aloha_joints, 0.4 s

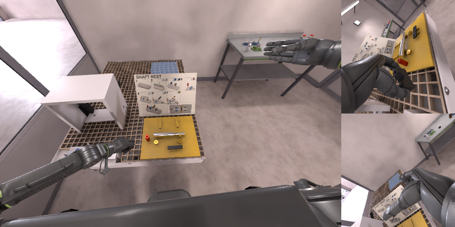R joints -1 67 42 123 -91 64 -85, 457 -345 1454, 48 85 -21, 82 -52 -24, 81, tips 13 -10 103, 18 89 104, 3 90 105, -11 90 102, -24 88 86. L joints 12 69 -54 122 33 -23 1, 387 201 997, 29 0 -96, -51 85 -15, 51, tips 13 -6 105, 20 -70 105, 6 -70 105, -8 -35 47, -18 -35 43. Torso joints 936. Base. Camera 127 -8 1599, 61 -6 -79, -10 -99 0
[0.215, 1.207, -0.949, 2.133, 0.572, -0.409, 0.015, 0.63, 0.013, -0.006, 0.105, 0.020, -0.070, 0.105, 0.006, -0.070, 0.105, -0.008, -0.035, 0.047, -0.018, -0.035, 0.043, -0.015, 1.170, 0.732, 2.148, -1.597, 1.116, -1.483, 1.00, 0.013, -0.010, 0.103, 0.018, 0.089, 0.104, 0.003, 0.090, 0.105, -0.011, 0.090, 0.102, -0.024, 0.088, 0.086, 0.936, 0.000, 0.000, 0.000]

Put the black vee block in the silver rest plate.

[-0.212, 1.246, -0.538, 2.195, 0.181, -0.477, 0.553, 0.45, 0.014, -0.027, 0.102, 0.020, -0.060, 0.104, 0.005, -0.058, 0.103, -0.008, -0.035, 0.048, -0.018, -0.035, 0.043, -0.015, 1.171, 0.731, 2.148, -1.598, 1.116, -1.482, 1.00, 0.013, -0.010, 0.103, 0.018, 0.089, 0.104, 0.003, 0.090, 0.105, -0.011, 0.090, 0.102, -0.024, 0.088, 0.086, 0.936, 0.000, 0.000, 0.000]
